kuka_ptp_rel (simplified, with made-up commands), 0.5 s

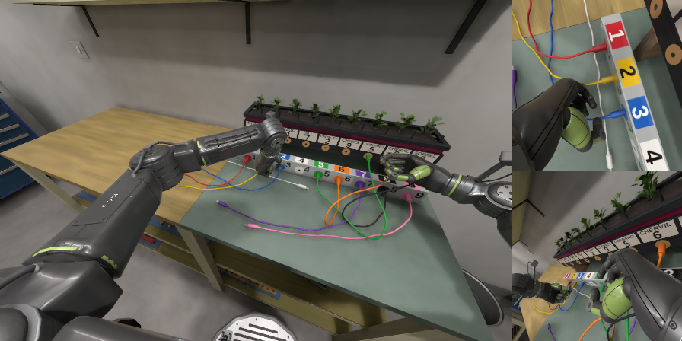R joints 31 59 -20 90 127 -49 20, 531 -262 182, -2 98 -21, 100 2 -1, 9, tips 17 30 106, 18 65 108, 6 43 74, -9 40 66, -21 39 59. L joints 81 17 -80 78 62 -90 159, 601 37 63, 36 -53 -77, -4 -83 56, 7, tips 16 -31 106, 18 -64 107, 6 -43 70, -10 -42 60, -22 -40 55. Torso joints 389. Base. Camera 105 15 504, 72 15 -68, 20 -98 0

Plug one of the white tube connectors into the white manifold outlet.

R: GRIP(8.8)
L: PTP_REL {A1 0.01, A2 0.31, A3 0.12, A4 0.63, A5 0.04, A6 -0.26, A7 0.23}
L: GRIP(8.1)
L: SET_middle({middle_x 0.0, middle_y -0.4, middle_z 1.7})
L: SET_ring({ring_x 0.1, ring_y 1.0, ring_z 4.2})
L: SET_little({little_x 0.3, little_y 0.8, little_z 3.0})
